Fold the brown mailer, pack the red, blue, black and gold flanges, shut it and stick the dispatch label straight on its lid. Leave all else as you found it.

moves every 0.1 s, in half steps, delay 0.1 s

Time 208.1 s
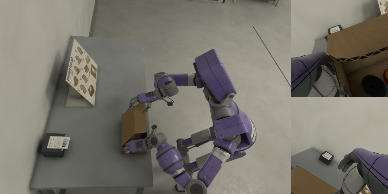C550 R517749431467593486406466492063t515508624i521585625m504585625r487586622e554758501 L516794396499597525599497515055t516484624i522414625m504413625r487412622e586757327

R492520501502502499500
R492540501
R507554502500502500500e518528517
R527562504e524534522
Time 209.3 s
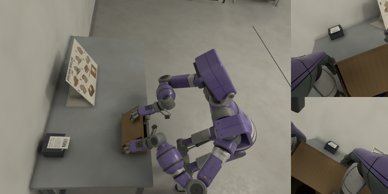C550 R519780432469594488406468493064t515506624i521586625m504586625r487586622e566772509 L516794397499597525599497515056t516485624i522414625m504413625r487412622e586757327

R496530499500500481500
R506524500500500500500t500503500i500498500r500498500
R509522501501500502500t501510500i500495500m500497500r500499500
R507520502501500496500
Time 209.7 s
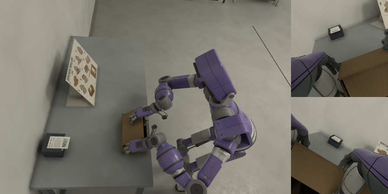C550 R520785432478597488403477493068t515504625i521586625m504587625r487586622e566773508 L516794397499597525599497515056t516485624i522414625m504413625r487412622e586757327

R506518500501500491500t500509500
R510516499501500489500t500507500m500496500r500499500
R514514491501500489500
R515514482m500494500e495502485
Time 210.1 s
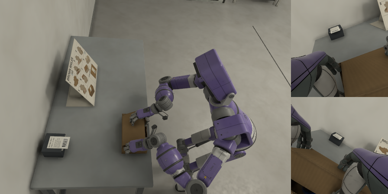C550 R522787432482598488402481493065t515507625i521585625m504589625r487586622e567774508 L516794397499597525599497515056t516485624i522414625m504413625r487412622e586757327

R520518483
R520520491499500503500t502505500r500499500
R522524497499500504500t501506500i500497500m500494500
R523528499499500504500r500499500
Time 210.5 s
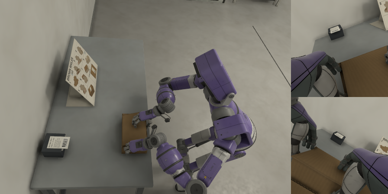C550 R525789430482598488402481493064t515508625i521583625m504590625r487585622e567776507 L516794397499597525599497515059t516488624i522414625m504413625r487412622e586757327

R519528500499500504500t500506500m500494500
R517526501499500504500t500496500i500504500m500497500r500501500
R513522500
R506518500m500497500 L507532502
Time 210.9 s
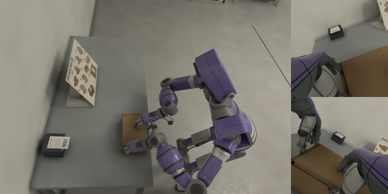C550 R530794430477597488403476493059t515512625i521583625m504588625r487585622e571779509 L516794397499597526599497515059t516488624i522414625m504413625r487412622e586757327

R500514500500500500500m500496500r500501500 L507522502499500498500
R498510501 L508510504503500503500
R498494501499500498500m500495500 L504490501504500505500
R498474501499500496500 L503466495t499507500e503482489
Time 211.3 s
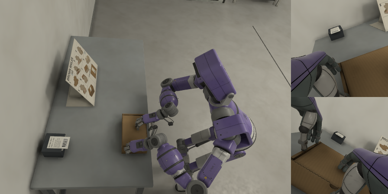C550 R530796430476596488403476493063t515508625i521585625m504586625r487586622e572780509 L517794397498596527599498515060t515488624i521413625m504413625r487412622e587757327

R499448503m500498500e477476495 L507442475t500505500m500499501e510464478
R501432510501500502500m500502500e472470498 L516432459t500504500i500498500m500497501r500498500e523456467
R505420530e479466513 L525434448t500504500i500496500m500496500r500496500
R506426546e488468527 L530444449
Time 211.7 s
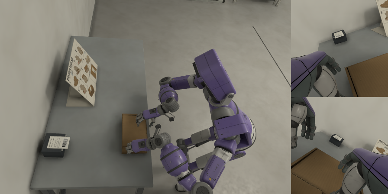C550 R530785432477597488403476493062t515508625i521585625m504584625r487586622e568776508 L519782391496596527599500515069t515495625i521412626m504411626r487411622e589751322

R505454534500500500500e493478523 L521466468500502500500
R502484514
L499500498500500500500
hold
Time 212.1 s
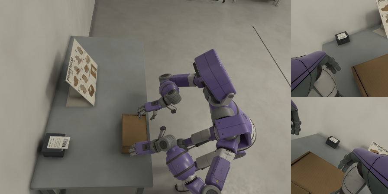C550 R531776438477596488403476493062t515508625i521585625m504585625r487586622e566772512 L523776385496596527599500514073t515497624i521409625m504409625r487408622e596745317

hold
hold
R500500500 L502500499
R502500499 L504500501
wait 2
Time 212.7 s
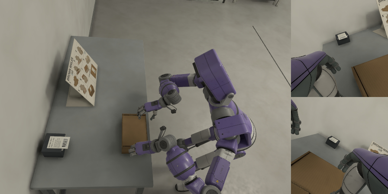C550 R531776437477596488403476493062t515508625i521585625m504585625r487586622e566772512 L523776385496596527599500515073t515497624i521409625m504409625r487408622e596745317

R500500500
hold
R496498514501500497500 L489498493499502509500t500496500i500504500m500505500r500504500
R485496547503500495500 L466496477496508533500t500490500i500510500m500510500r500510500
R477494581505500490500 L446496463494514552500t500488500i500512500m500512500r500512500
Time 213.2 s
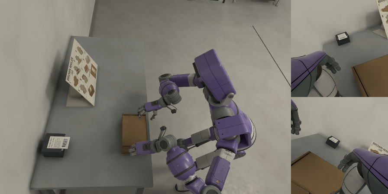C550 R531776438477597488403476493062t515508625i521585625m504585625r487586622e566771513 L522775385494596527599502514072t515497624i521410625m504410625r487409622e596745317

R471492606506502486500 L438496457492516561500t500489500i500511500m500512500r500512500
R467490615508502485500e543456589 L435496456492516566500t500490500i500512500m500512500r500512500
R466488618508502485500e548450585 L435496454492516566500t500491500i500510500m500507500r500507500
R468488617508502485500e548450573 L435498454492516566500t500492500i500506500m500505500r500506500
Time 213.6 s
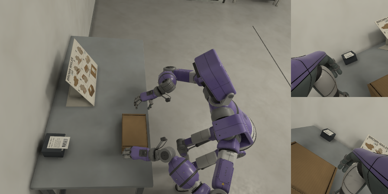C550 R525775459486599493401486493062t515508625i521585625m504585625r487586622e574765530 L508774376457587524590543503043t515483625i521424626m504425625r487424622e606747313

R468490611508502485500 L434496456492518568500t500497500i500503500m500503500
R472492597506502487500 L437502461493518563500i500502500m500501500
R477492579505502490500 L444506461492514553500t501492498i500506499m500503499
R483496558504502492500 L457510465494508540500t500498500i500501500m500501500
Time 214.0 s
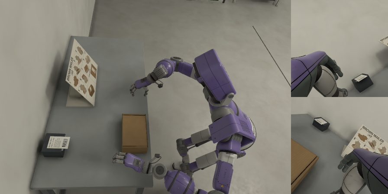C550 R520773480496600498400495493062t515508625i521585625m504585625r487586622e583756543 L495772368428564527565576490031t515476625i521431626m504430625r487430622e610762317

R492498528 L479508479498502521500i500499500
hold
hold
hold
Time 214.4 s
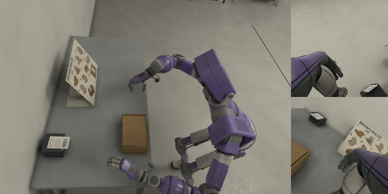C550 R517772490500600499400500494062t515508625i521585625m504585625r487586622e586753545 L487772363417547529544588485028t515474624i521432625m504431625r487430622e609778328

L500502500500500500500 B502499500
B511495500
B523489500
B537482499
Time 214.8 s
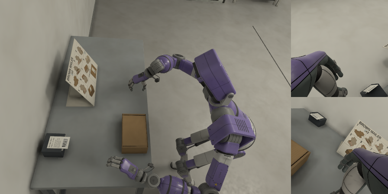C550 R516771490499600500400499494062t515508625i521585625m504585625r487586622e584753546 L487772363416546529544589485028t515475625i521432625m504431625r487430622e608778329

B546477499
B553474499
B554473499
B552474499
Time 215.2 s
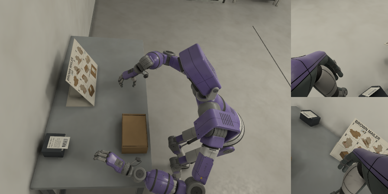C550 R497772498500600500400500495062t515508625i521585625m504585625r487586622e566753554 L467772371417547529544588485028t515475625i521432625m504431625r487430622e589778337

B544478499
B535483499
B523489500
hold
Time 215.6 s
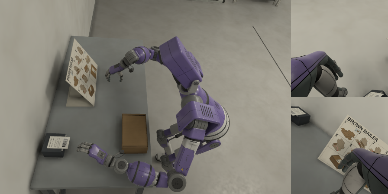C550 R476772508500600500400500495062t515508625i521585625m504585625r487586622e546753563 L446773381417547529544588484028t515475625i521432625m504431625r487430622e568778346

hold
hold
hold
hold
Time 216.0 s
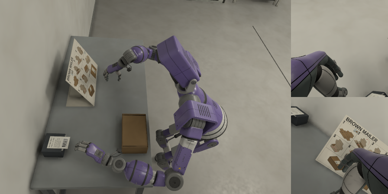C550 R475772508500600500400500495062t515508625i521585625m504585625r487586622e543753564 L444772381417547529544588485028t515475625i521432625m504431625r487430622e566778347

hold
hold
hold
hold
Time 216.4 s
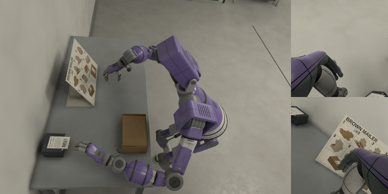C550 R475772508500600500400500495062t515508625i521585625m504585625r487586622e543753564 L444772381417547529544588485028t515475625i521432625m504431625r487430622e566778347

L488522516507502496500
L475544535513504489500
L466560551519506486500
L463564556520508485500
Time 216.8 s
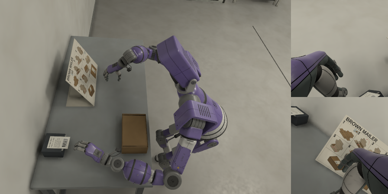C550 R475772508500600500400500495062t515508625i521585625m504585625r487586622e543753564 L442777385419548533547587488028t515475625i521432625m504431625r487430622e564780350

L466562551520506485500
L470556545519506488500
L474546538515504489500
L480534529510504493500
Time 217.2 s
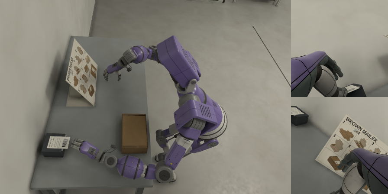C550 R474772508500600500400500495062t515508625i521585625m504585625r487586622e543753564 L436789395425550543555584497028t515475625i521432625m504431625r487430622e555785360

L491520518505502494500
L497508505501500497500
hold
hold
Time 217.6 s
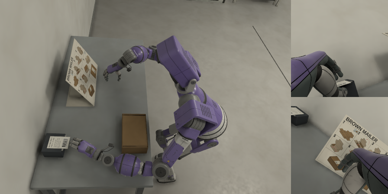C550 R474772508500600500400500495062t515508625i521585625m504585625r487586622e543753564 L432795401429551548559581501028t515475625i521432625m504431625r487430622e552786364

hold
hold
hold
L501498497
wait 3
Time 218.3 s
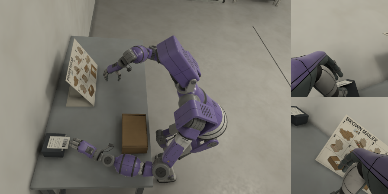C550 R474772508500600500400500495062t515508625i521585625m504585625r487586622e543753564 L432795400429551548559581501028t515475625i521432625m504431625r487430622e552786363

L475500500
L449500499
L445500499
L454502500
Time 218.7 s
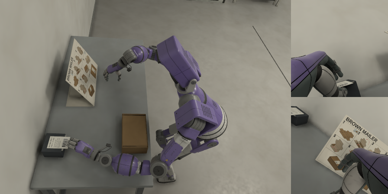C550 R475772508500600500400500495062t515508625i521585625m504585625r487586622e543753564 L427795400429551548559581501028t515475625i521432625m504431625r487430622e547785366

L464502499
L472502498t500497500i500503500m500503500r500504500
L483502499t500495500i500505500m500505500r500506500
Lt500495500i500505500m500505500r500506500
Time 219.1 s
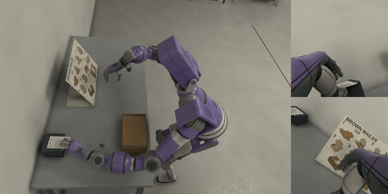C550 R474772508500600500400500495062t515508625i521585625m504585625r487586622e543753564 L420795400429551548559581501028t515475625i521432625m504431625r487430622e539782371

Lt500495500i500505500m500505500r500506500
Lt500495500i500505500m500505500r500506500
Lt500495500i500505500m500505500r500506500
Lt500495500i500506500m500505500r500506500
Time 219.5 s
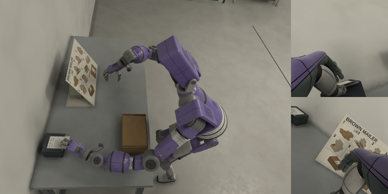C550 R474772508500600500400500495062t515508625i521585625m504585625r487586622e543753564 L418795400429551548559581501014t515468625i521439626m504439625r487439622e538781372

Lt500495500i500506500m500505500r500506500
Lt500495500i500506500m500505500r500506500
Lt500495500i500506500m500505500
Li500502500m500501500r501503499
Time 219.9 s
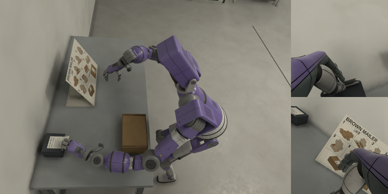C550 R474772508500600500400500495062t515508625i521585625m504585625r487586622e543753564 L418795400429551548559581501002t516462625i521446626m504445625r487446623e538781372

Lt501484494i499509496m500504498r501506498
Lt503469484i498516491m501508495r502508497
Lt506460475i498523487m501512493r502509496
L500500500i496522488r502510496
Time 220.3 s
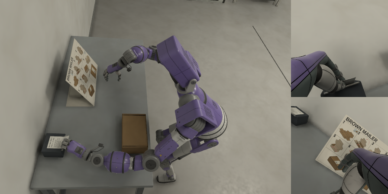C550 R474772509500600500400500495062t515508625i521585625m504585625r487586622e543753564 L418795400429551548559581501000t516460624i523449625m504447625r487446623e538781372

L504486501501500504500t505461477m500512494r501509496
L508470499500500506500t506463478i496523488
L513454500501500508500i497524487
L513442500502500512500t507463477i497525486m503512493r500501500
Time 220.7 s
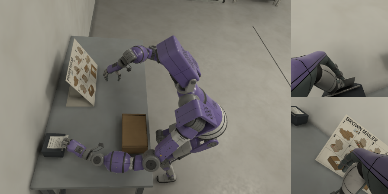C550 R474772509500600500400500495062t515508625i521585625m504585625r487586622e543753564 L419792400427549548557582501000t515457623i522448625m501448625r488452620e539781371

L513430500500500515500t507464478r500501500
L513426500499500515500
L513434500500500515500
L511448501502500512500
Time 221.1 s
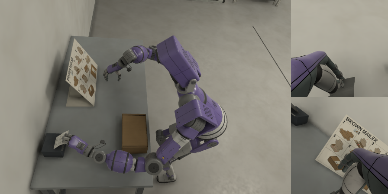C550 R474772509500600500400500495062t515508625i521585625m504585625r487586622e543753564 L421778400423542548549587501000t515457623i521448625m501448624r488455620e542781367

L504472501
L502488499
hold
hold
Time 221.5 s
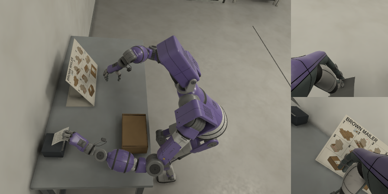C550 R474772509500600500400500495062t515508625i521585625m504585625r487586622e543753564 L423770400421538548544590502000t515457623i521448625m501448624r488455619e543781365

L519478486485494500500
L539456471471488501500
L557452461467488502500
L563458455471488501500
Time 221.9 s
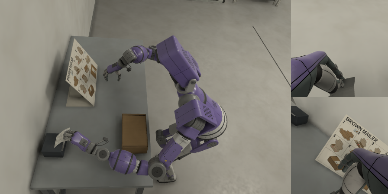C550 R474772509500600500400500495062t515508625i521585625m504585625r487586622e543753564 L426766397419542540544590494000t515457623i521448625m501448624r488455619e546777358

L564474450483492499500
L559484450
L552494454t506464478i498526485m504512493r500501499
L543496463
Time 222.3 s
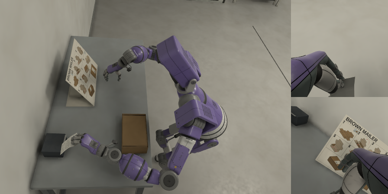C550 R474772509500600500400500495062t515508625i521585625m504585625r487586622e543753564 L440760386417547529545588485000t515457623i521448625m501448624r488455619e559768342

L525500479
Lm498511495
hold
L497500499
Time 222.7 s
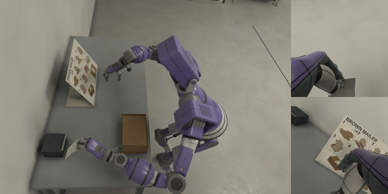C550 R474772509500600500400500495062t515508625i521585625m504585625r487586622e543753564 L446760381417547529544588485000t515457623i521449625m508447625r488456619e566768339

Lt508465479i498525486m499513492 B499500500
B493497500
B481492500
B467486499
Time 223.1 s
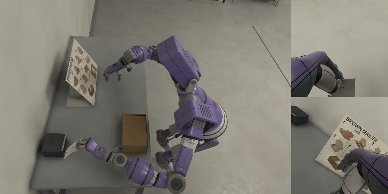C550 R475772509500600500400500495062t515508625i521585625m504585625r487586622e544753564 L446760381417547529545588485000t513457623i521449625m502447625r488456619e566768340

B455482499
Li498526486m504514493 B447478498
B444477499
B444476499
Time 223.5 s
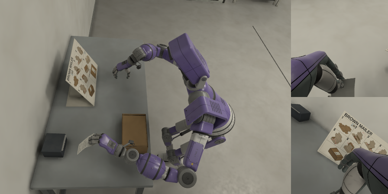C550 R492772517500600500400500495062t515508625i521585625m504585625r487586622e561753572 L463759390417547530544588485000t514457623i521448625m501447625r488456619e583768348

B447478499
B455481498
B467486499
B479491500
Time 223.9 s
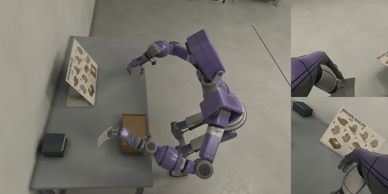C550 R515771529499600500400499495062t515508625i521585625m504585625r487586622e584753583 L485759401417547530544588484000t514457623i520448625m501448625r488456619e604768359

hold
hold
hold
hold
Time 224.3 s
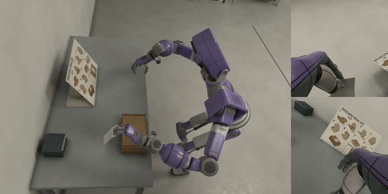C550 R520772531500600500400500495062t515508625i521585625m504585625r487586622e589753585 L490759404417547530544588484000t514457623i520448625m501448625r488456619e609768361

hold
Li498527484m504514491
hold
hold
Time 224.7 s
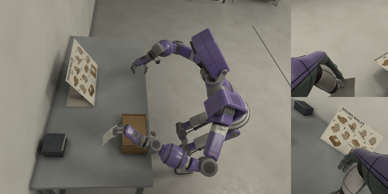C550 R520772531500600500400500495062t515508625i521585625m504585625r487586622e589753585 L490759403417547530544588484000t514457623i521448625m502448625r488456619e609768361

Lm502513492
hold
Ri500498500m500499500r500499500
R497502478499490498500t500504500i500494500m500495500r500495500 L506500506500518500500m497511494
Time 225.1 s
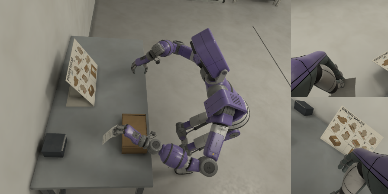C550 R520772531500600500400500495062t515508625i521585625m504585625r487586622e589753585 L490760403417547530544588484000t515457623i521449625m506448625r488456619e609768361

R493504446499474498500 L516500518500546500500
R488504418497460497500t500504500i500494500m500495500r500495500 L526500529500564500500
R485506408497456497500t500504500i500495500m500495500r500495500 L536502539500570500500t508465480m500514492
R485506406497454497500t500504500i500495500m500495500r500495500 L547504550500568500500
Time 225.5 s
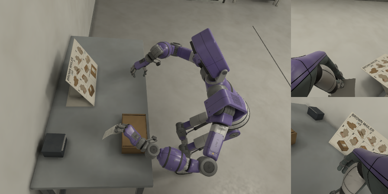C550 R518772521502600499402501479053t515512625i521579625m504580625r487581622e583756580 L493760408428547551538588473000t514457623i521449625m504447625r488456619e607765360

R487506406497454497500t500504500i500496500m500495500r500495500 L559506559500566500500
R489506405497454497500t499504500i500496500m500495500r500495500 L566514561499538504500t508465479m497512493
R487506406497454497500t499504500i500496500m500495500r500495500 L571526557502492512500
R487506407497456497500t500505500i500496500m500495500r500495500 L575534552504460518500
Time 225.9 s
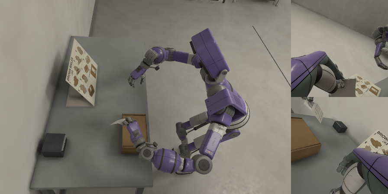C550 R515774500505600498415503447043t515516625i521574625m504574625r487575622e572759568 L506761421454546576522589460000t515457623i521449625m509447625r488456619e602764362

R490504409497458497500t500505500i500496500m500495500r500495500 L578536547504446520500e623574517
R489504411495458497500t500505500i500496500m500495500r500495500 L570538543502446520500m496513492
R487506412495456497500t500505500i500496500m500495500r500495500 L562538537502450518500
R487506418497460497500t500505500i500496500m500495500r500495500 L543526524502462512500
